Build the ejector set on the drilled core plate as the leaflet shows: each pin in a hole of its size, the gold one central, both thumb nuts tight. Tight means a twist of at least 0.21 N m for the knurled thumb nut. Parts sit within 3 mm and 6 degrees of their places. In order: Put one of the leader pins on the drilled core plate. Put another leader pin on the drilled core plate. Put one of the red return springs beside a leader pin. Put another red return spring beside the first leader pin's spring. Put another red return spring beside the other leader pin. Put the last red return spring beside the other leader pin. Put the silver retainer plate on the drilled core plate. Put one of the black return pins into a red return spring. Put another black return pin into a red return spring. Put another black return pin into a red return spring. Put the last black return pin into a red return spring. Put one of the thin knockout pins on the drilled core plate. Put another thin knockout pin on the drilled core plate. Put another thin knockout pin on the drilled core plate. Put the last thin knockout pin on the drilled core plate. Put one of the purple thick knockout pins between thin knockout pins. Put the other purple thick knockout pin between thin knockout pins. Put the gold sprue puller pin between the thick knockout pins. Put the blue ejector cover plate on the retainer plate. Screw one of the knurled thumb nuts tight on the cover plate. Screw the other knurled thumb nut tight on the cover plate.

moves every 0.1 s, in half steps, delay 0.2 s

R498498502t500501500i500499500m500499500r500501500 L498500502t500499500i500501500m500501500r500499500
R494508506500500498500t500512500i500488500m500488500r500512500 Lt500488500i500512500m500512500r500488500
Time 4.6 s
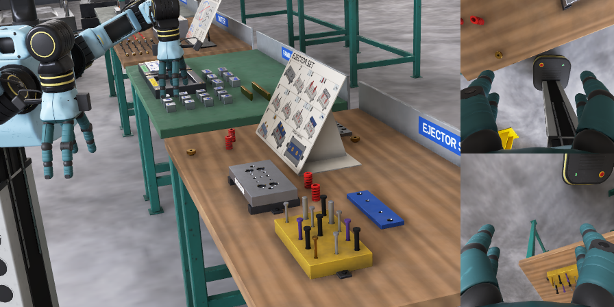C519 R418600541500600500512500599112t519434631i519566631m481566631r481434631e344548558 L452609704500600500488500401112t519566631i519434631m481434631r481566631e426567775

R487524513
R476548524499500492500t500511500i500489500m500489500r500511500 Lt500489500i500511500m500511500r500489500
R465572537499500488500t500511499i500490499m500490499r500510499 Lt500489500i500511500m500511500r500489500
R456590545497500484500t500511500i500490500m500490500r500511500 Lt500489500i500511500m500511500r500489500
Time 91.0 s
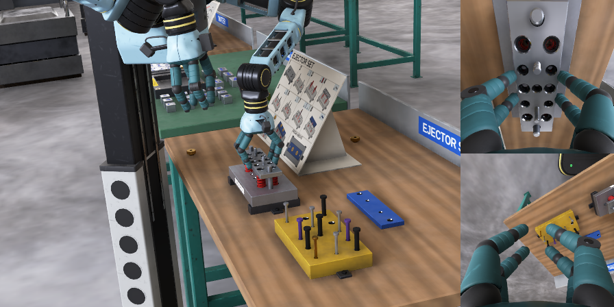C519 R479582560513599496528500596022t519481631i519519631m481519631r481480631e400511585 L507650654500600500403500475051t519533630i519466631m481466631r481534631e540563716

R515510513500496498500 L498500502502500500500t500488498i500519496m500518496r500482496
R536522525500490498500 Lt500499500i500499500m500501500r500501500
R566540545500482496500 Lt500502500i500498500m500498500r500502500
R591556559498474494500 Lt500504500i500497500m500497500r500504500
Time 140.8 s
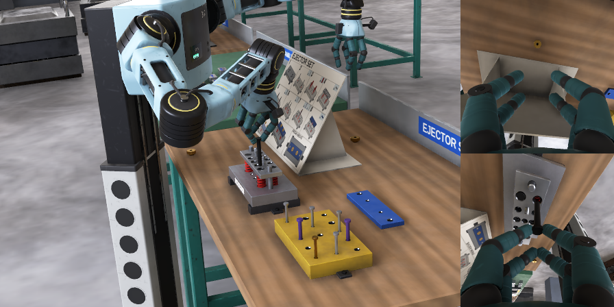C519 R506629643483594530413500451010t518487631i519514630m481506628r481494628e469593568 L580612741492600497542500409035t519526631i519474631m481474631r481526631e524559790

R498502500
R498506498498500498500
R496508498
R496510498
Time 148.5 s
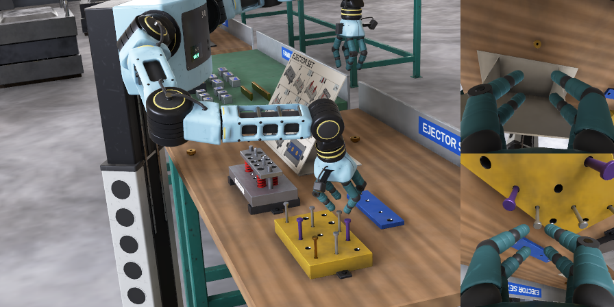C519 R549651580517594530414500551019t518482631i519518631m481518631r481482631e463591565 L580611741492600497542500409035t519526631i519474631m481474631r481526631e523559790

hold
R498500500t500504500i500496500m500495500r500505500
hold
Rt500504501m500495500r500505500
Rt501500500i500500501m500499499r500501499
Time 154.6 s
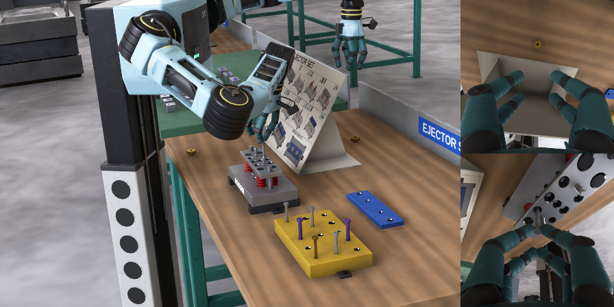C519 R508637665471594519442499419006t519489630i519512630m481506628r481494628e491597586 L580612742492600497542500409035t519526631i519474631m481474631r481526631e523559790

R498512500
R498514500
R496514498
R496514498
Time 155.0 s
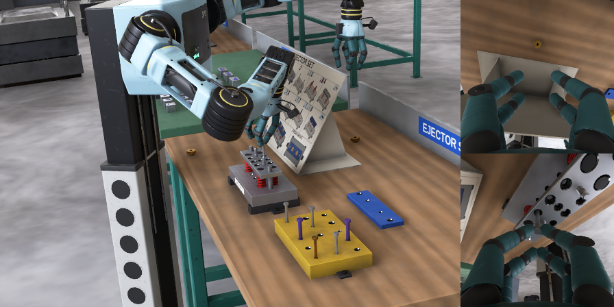C519 R508639665471594519442499419006t519489630i519512630m481506628r481494628e491597586 L580612742492600497542500409035t519526631i519474631m481474631r481526631e523559790

R496514498
R498512498
R498508498
R498506498
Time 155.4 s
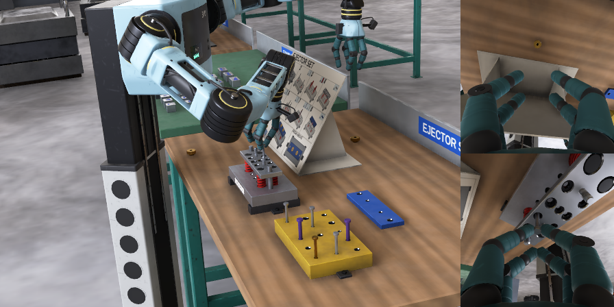C519 R507642665471594519442499419006t519489630i519512630m481506628r481494628e490598586 L580612742492600497542500409035t519526631i519474631m481474631r481526631e523559790

R498506498
R498508498
R498510500
R498512500
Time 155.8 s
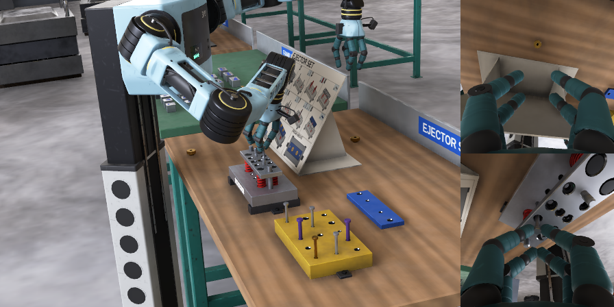C519 R507643665471594519442499419006t519489630i519512630m481506628r481494628e490599586 L580612742492600497542500409035t519526631i519474631m481474631r481526631e523559790

R498512500
R498510498
hold
hold
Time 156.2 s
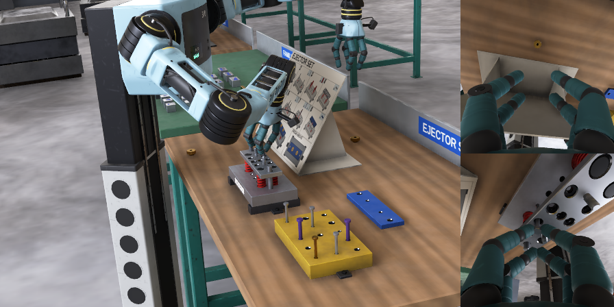C519 R508645665471594519442499419006t519489630i519512630m481506628r481494628e489599587 L580612742492600497542500409035t519526631i519474631m481474631r481526631e523559790

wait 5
R496500498
hold
hold
hold
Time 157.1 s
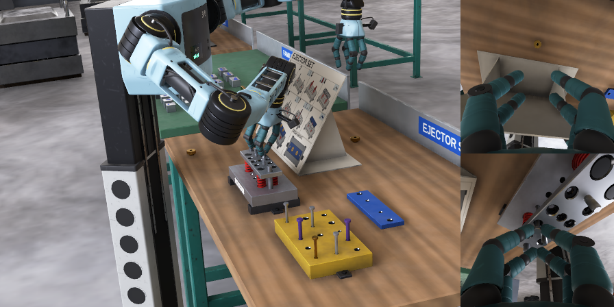C519 R507645665471594519442499419006t519489630i519512630m481506628r481494628e489599586 L580612742492600497542500409035t519526631i519474631m481474631r481526631e523559790

Rt500506498i499488495m500492497r500508497
Rt500502499i500496498m500497499r500503499
Rt500499500i500501500m500501500r500499500
Rt500497500i500503500m500503500r500497500
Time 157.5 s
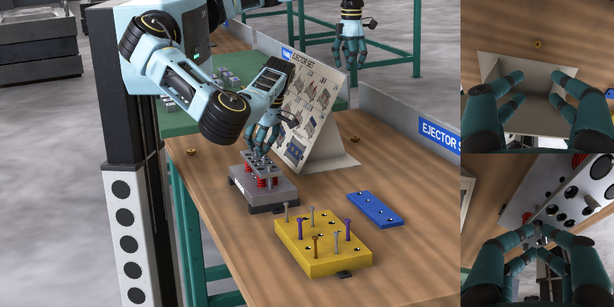C519 R507645665471594519442499419007t519489630i519512630m481506629r481494629e489599586 L580612742492600497542500409035t519526631i519474631m481474631r481526631e523559790

hold
hold
Rm500504500r500496500
Rt500499500i500501500m500505501r500495501
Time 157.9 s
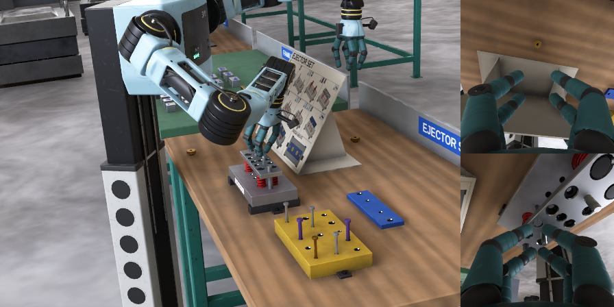C519 R507645665471594519442499419013t519486630i519515630m481509629r481491629e489599586 L580612742492600497542500409035t519526631i519474631m481474631r481526631e523559790

R498496498t500497501i500502501m500507502r500493502
R500482496500502500500i500502501m500506502
R501464488500504500500r500496501
R509456461500512500500t500499500
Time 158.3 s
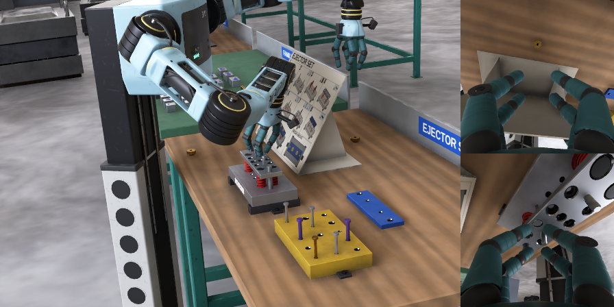C519 R507644665471594519442499419016t519484631i519516631m481515630r481485630e489599586 L580612742492600497542500409035t519526631i519474631m481474631r481526631e523559790

R521456430500522500500i500501500
R532466395500534500500m500501500
R540478369500544500500r500499500
R543490354500552500500
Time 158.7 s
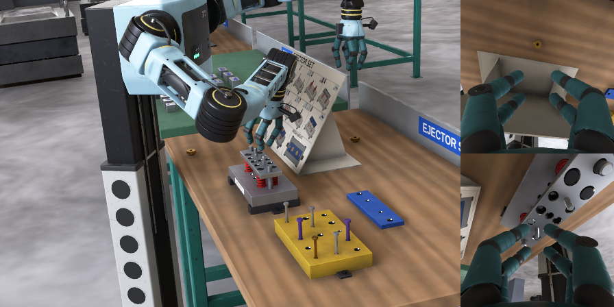C519 R511637654474594523431499428018t519483631i519517631m481517631r481483631e485595579 L580612742492600496542500409035t519526631i519474631m481474631r481526631e523559790

R544496348500558500500
R546500348500562500500
R548500348498564500500
R548502348498566500500
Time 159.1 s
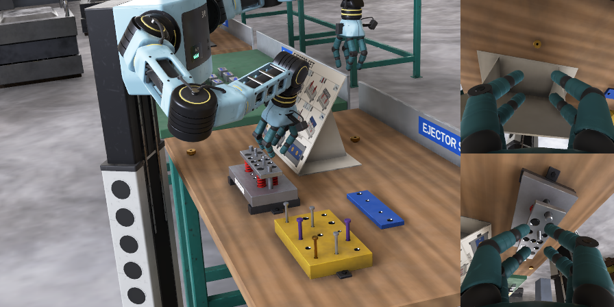C519 R519636629483594531411499454018t519483631i519517631m481517631r481482631e470589566 L580612741492600496542500409035t519526631i519474631m481474631r481526631e523559790

R550502348498568500500
R550502346498568498500
R548502346498568498500
R548502344498566498500
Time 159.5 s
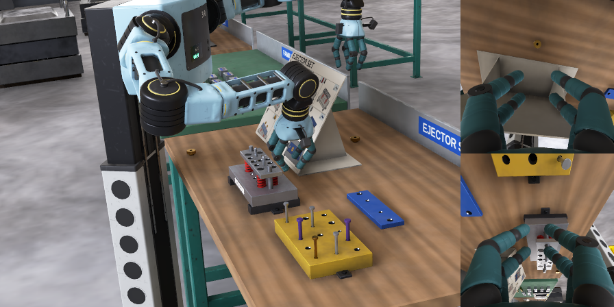C519 R527637608494594535401499485018t519483631i519517631m481517631r481482631e459583561 L580612741492600496542500409035t519526631i519474631m481474631r481526631e523559790

R548502346498564498500
R550504344498562498500
R548508346498558498500
R545518352498552500500
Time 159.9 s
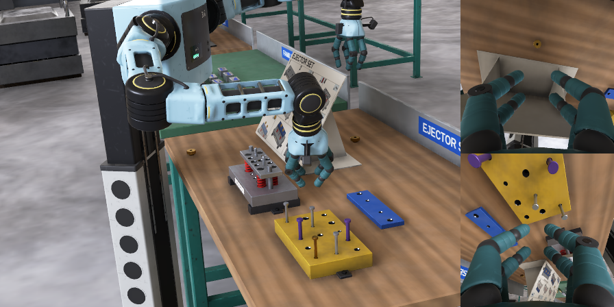C519 R537637579508594534403499526018t519483631i519517631m481517631r481482631e455580559 L580611741492600497542500409035t519526631i519474631m481474631r481526631e523559790

R540526367498544500500
R530536401496532500500
R519540438496522498500
R510532471
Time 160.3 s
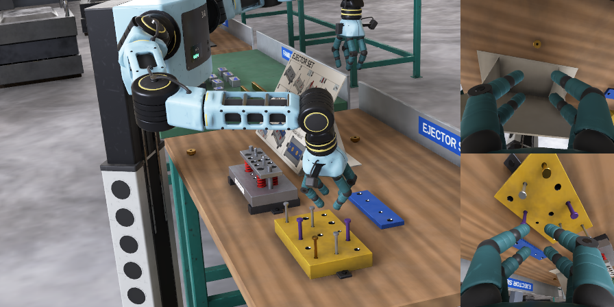C519 R543641558516594531412499548018t519483631i519517631m481517631r481482631e460582561 L580611741492600497542500409035t519526631i519474631m481474631r481526631e523559790

hold
R500506500498502500500
hold
hold
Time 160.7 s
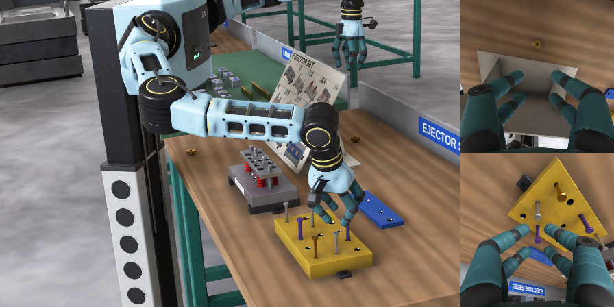C519 R544645555517594530414500551018t519483631i519517631m481517631r481482631e462583562 L580611741492600497542500409035t519526631i519474631m481474631r481526631e523559790

hold
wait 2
R498498504
hold
R498498504
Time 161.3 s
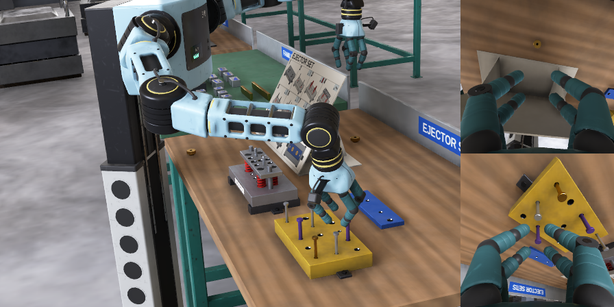C519 R544645556517594529414500551018t519483631i519517631m481517631r481482631e462583562 L580611741492600497542500409035t519526631i519474631m481474631r481526631e523559790

hold
hold
R498506502
R498516500
R498526500
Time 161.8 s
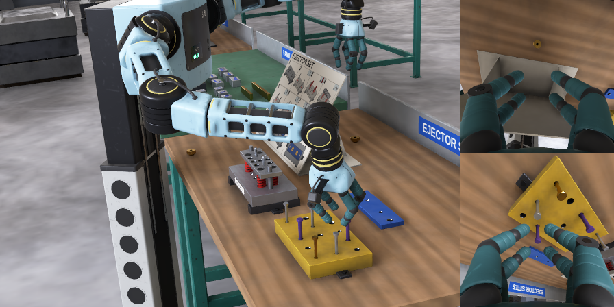C519 R544645556517594529414500551018t519483631i519517631m481517631r481482631e462583562 L580611741492600497542500409035t519526631i519474631m481474631r481526631e523559790

R496534500
R496532500
R496526502
R498516502
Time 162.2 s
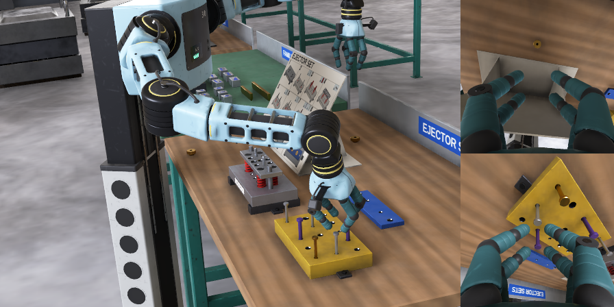C519 R544650556517594529414500551018t519483631i519517631m481517631r481482631e462585562 L580611741492600497542500409035t519526631i519474631m481474631r481526631e523559790

hold
hold
R498500500t500505500i500495500m500495500r500504500
hold
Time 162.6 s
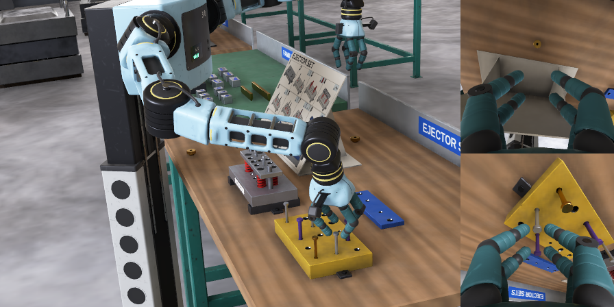C519 R544652556517594529414500551018t519483631i519517631m481517631r481482631e463586563 L580611741492600497542500409035t519526631i519474631m481474631r481526631e523559790

Rt500505500i500495500r500504500
Rt500501500i500498500m500499500r500501500
Rt500504498i500493497m500494498r500506498
Rt500508496i500487494m500488495r500511495
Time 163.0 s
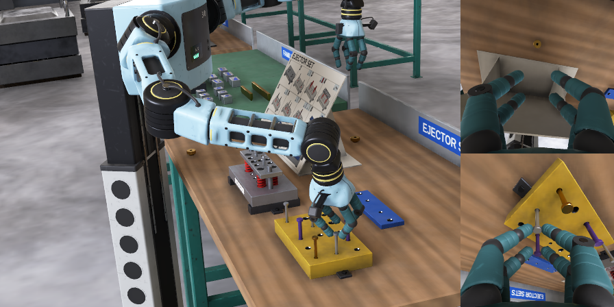C519 R544652556517594529414500551010t519487631i519513632m481513631r481486631e463586563 L580611741492600497542500409035t519526631i519474631m481474631r481526631e523559790

Rt500510496i500484493m500486494r500514494
hold
Rt500509496i500484493m500492496
hold
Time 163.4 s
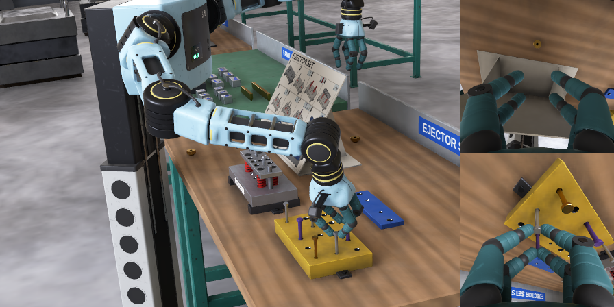C519 R544652556517594529414500551006t519489630i519511631m481506628r481494628e463586563 L580611741492600497542500409035t519526631i519474631m481474631r481526631e523559790

hold
R498478500
R498458502
R496436506500494500500
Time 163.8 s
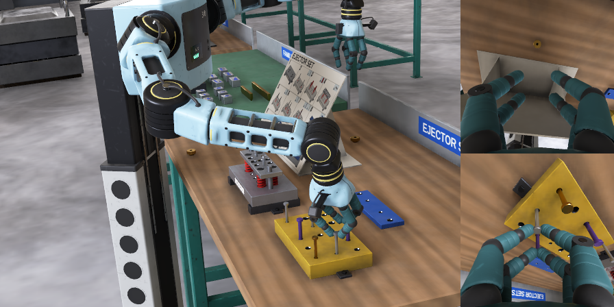C519 R544651556517594529414500551006t519489630i519511631m481505628r481494628e463585563 L580611741492600497542500409035t519526631i519474631m481474631r481526631e523559790

R491424517500486500500
R478418548500468500500
R462420585502450500500
R447430620502430500500
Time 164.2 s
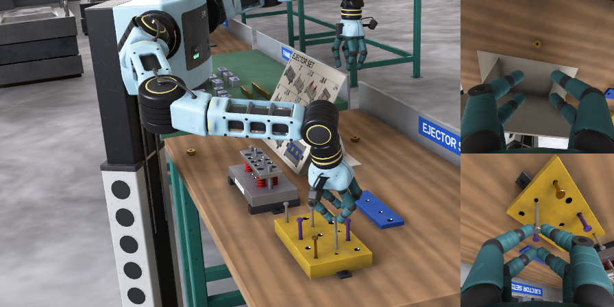C519 R543641559515594530411500545006t519489630i519511631m481505628r481494628e460582561 L580611741492600497542500409035t519526631i519474631m481474631r481526631e523559790

R435444641502416500500
R430458652502406502500
R428466654502400502500
R430472652502396502500
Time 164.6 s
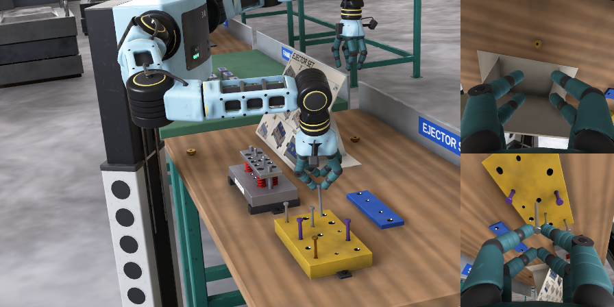C519 R534631579502594533400501505006t519489630i519511631m481505628r481494628e456579559 L580611741492600497542500409035t519526631i519474631m481474631r481526631e523559790

R429474648502394502500
R431476644502392502500e553514516
R433476640502392502500
R433476640502394502500
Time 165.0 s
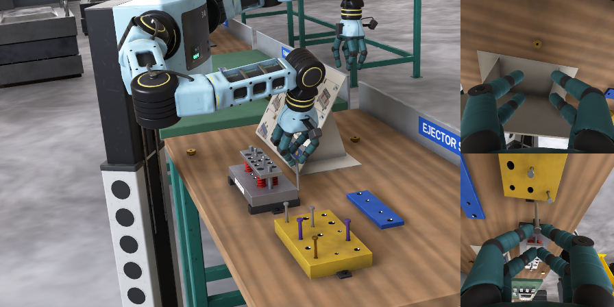C519 R523626603483594529414500449006t519489630i519511631m481505628r481494628e460580560 L580612741492600497542500409035t519526631i519474631m481474631r481526631e524559790

R435474639502394502500e593508537
R435474641502394502500e610484546
R435474643502394502500e623456555
R435480645502398502500e632446574
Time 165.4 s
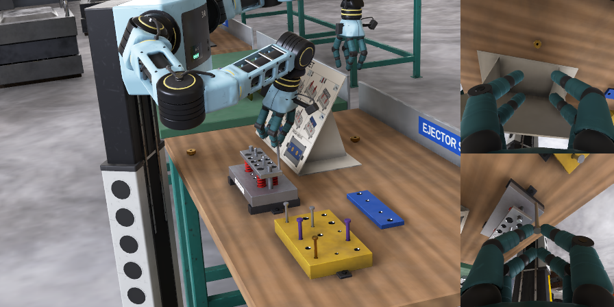C519 R512622626470594514457500410006t519489630i519511631m481505628r481494628e474582566 L580612741492600497542500409035t519526631i519474631m481474631r481526631e524559790

R435488643500406502500e632450592
R440506635500418502500e619472607
R447524616500432500500
R462542583502450500500
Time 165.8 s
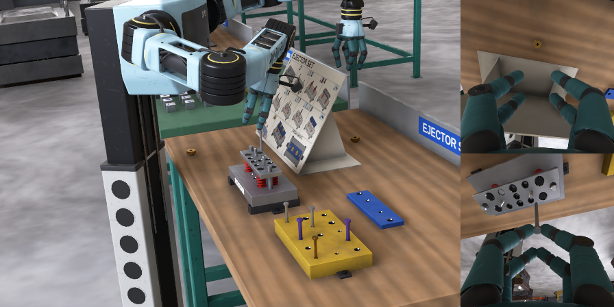C519 R503620649466594496510499401006t519489630i519511631m481505628r481494628e495574579 L580612742492600497542500409035t519526631i519474631m481474631r481526631e523559790

R476552548504468500500
R488540521
R494524506502492500500
hold
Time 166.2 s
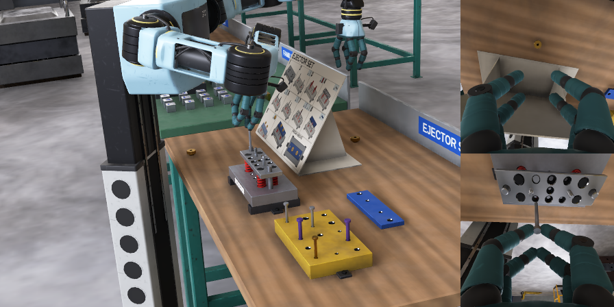C519 R498627659468594488532499405006t519489630i519511631m481505628r481494628e503577590 L580612742492600497542500409035t519526631i519474631m481474631r481526631e524559790

hold
hold
hold
hold
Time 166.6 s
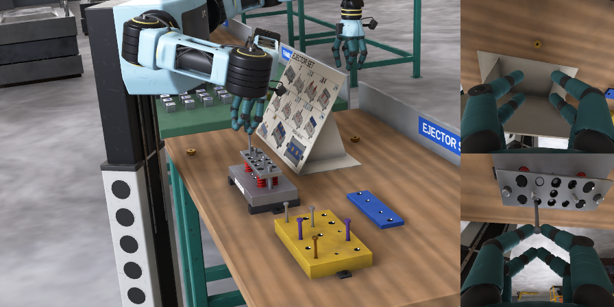C519 R498629660468594488534500406006t519489630i519511631m481505628r481494628e503577591 L580612742492600496542500409035t519526631i519474631m481474631r481526631e523559790

R496498496
R496500494
hold
hold
hold
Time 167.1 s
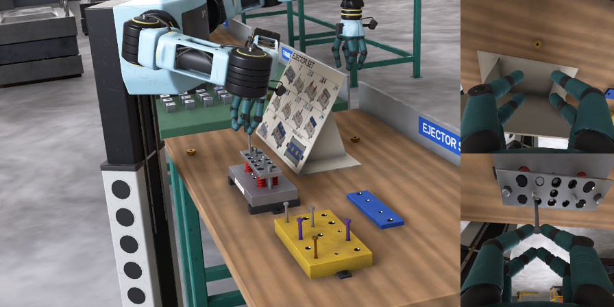C519 R498629659468594488534500406006t519489630i519511631m481505628r481494628e503577590 L580612742492600497542500409035t519526631i519474631m481474631r481526631e523559790

hold
R498502498
R498504498500500498500
R498506496498500498500
R496508496
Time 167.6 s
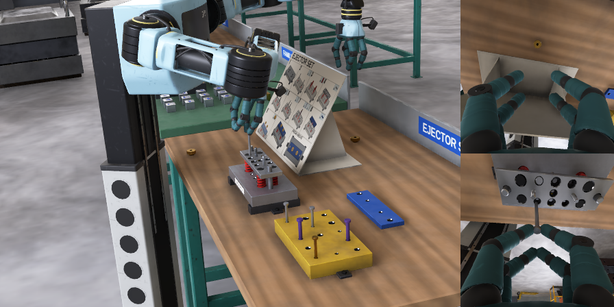C519 R498629659468594488534500406006t519489630i519511631m481505628r481494628e503577590 L580612742492600497542500409035t519526631i519474631m481474631r481526631e523559790

R496510496498500498500
R496512498
R498510498
R498508498
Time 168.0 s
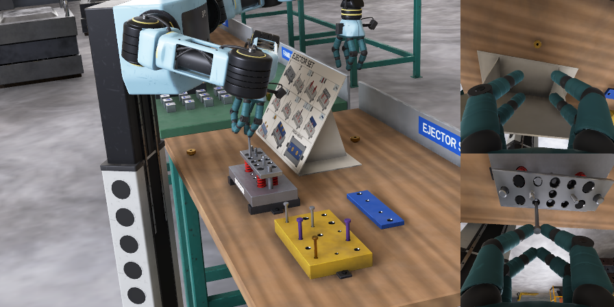C519 R498631659469594487534498406006t519489630i519511631m481505628r481494628e503578590 L580612742492600497542500409035t519526631i519474631m481474631r481526631e523559790

R498506498
R498506498
R498508498
R498510500
